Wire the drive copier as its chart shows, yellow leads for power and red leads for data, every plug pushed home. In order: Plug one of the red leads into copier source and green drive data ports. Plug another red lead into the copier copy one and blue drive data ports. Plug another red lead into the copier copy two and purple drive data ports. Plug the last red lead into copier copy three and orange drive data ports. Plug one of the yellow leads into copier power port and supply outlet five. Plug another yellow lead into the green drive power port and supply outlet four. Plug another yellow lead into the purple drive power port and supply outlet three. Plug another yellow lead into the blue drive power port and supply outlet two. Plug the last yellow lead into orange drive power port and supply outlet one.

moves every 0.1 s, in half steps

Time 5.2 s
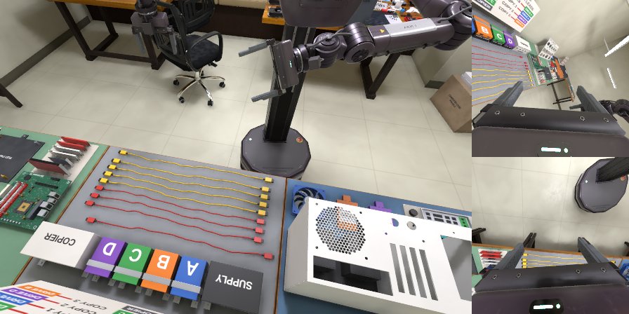C554 R424613455500600500600500498110e457515516 L503589381405524479469417545110e644568410

L563494420574434542500e528592540
L583510417574434544500e527588546
L600526419574432544500e527582553
L616542423572430544500e526576557
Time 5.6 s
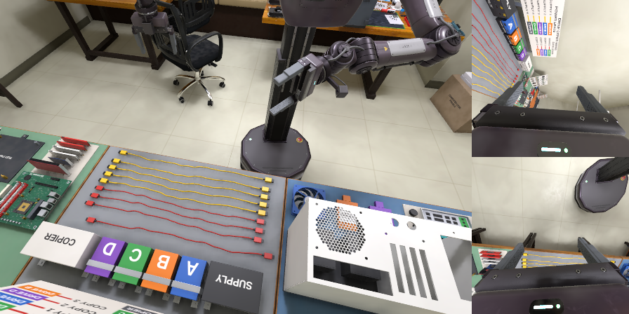C554 R424613455500600500600500498110e457515516 L524592360422519440499404472110e652587420

L630554431570428545500e527568561
L640566445566428544500e526562565
L649576461562428543500e527554567
L653584477557428540500
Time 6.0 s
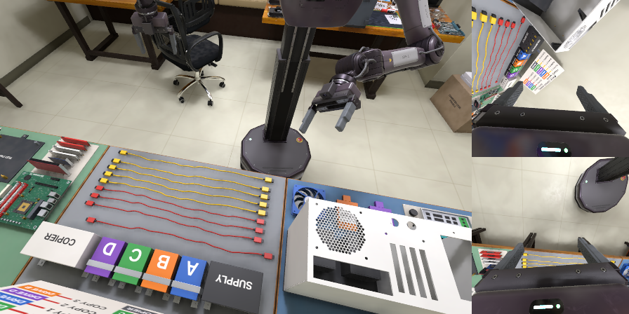C554 R424613455500600500600500498110e457515516 L555608349454534418552436444110e659600435

L656586492552428538500
L654588510547428537500
L648586524542428532500e523522562
L641580536537430529500e524514556
